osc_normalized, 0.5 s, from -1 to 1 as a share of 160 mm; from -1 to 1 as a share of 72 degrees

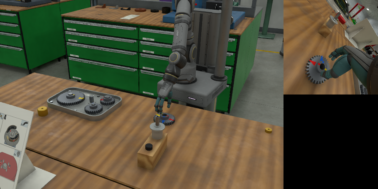R 443 106 61, 0 0 -100, 100 -10 0, 50, tips 12 8 105, 18 71 106, 4 71 106. Base. Camera 1419 663 669, -74 -51 -43, -57 82 -1

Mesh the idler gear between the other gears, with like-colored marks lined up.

[-0.009, 0.004, -0.179, 0.000, 0.000, 0.000, -0.03, 0.002, 0.041, -0.003, 0.000, -0.024, -0.003, 0.000, -0.022, -0.003, 0.000, 0.000, 0.000]
